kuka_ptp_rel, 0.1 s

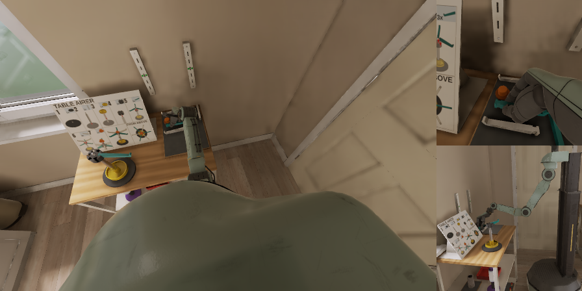R joints 17 25 80 22 -66 15, 763 -79 53, 16 48 -86, 92 -38 -4, 0, tips 19 44 148, 22 68 150, 8 53 82, -14 48 73. Torso joints 572. Base. Camera 89 -33 797, 45 -25 -86, -49 -87 0

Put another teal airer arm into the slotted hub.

PTP_REL {A1 -0.18, A2 -0.31, A3 2.33, A4 1.50, A5 -2.87, A6 -1.82}
SET_middle({middle_x 0.0, middle_y 0.1, middle_z -1.9})
SET_ring({ring_x 0.0, ring_y 0.7, ring_z -1.5})
